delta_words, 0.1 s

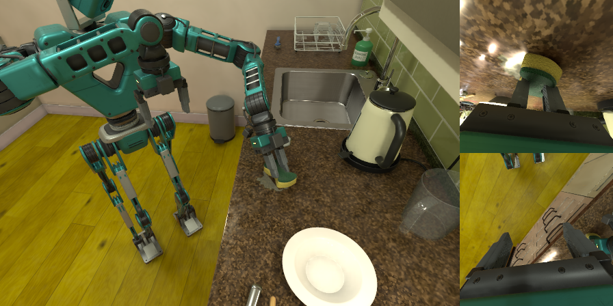R -178 359 555, 0 100 0, 81 0 59, 94. L 123 552 524, 30 81 -49, 85 0 52, 27. Camera 1441, -3 67 74, 100 5 0

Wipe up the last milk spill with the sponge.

R near 1 tipaway 0 L left 37 down 5 near 22 tipaway 0 close 3
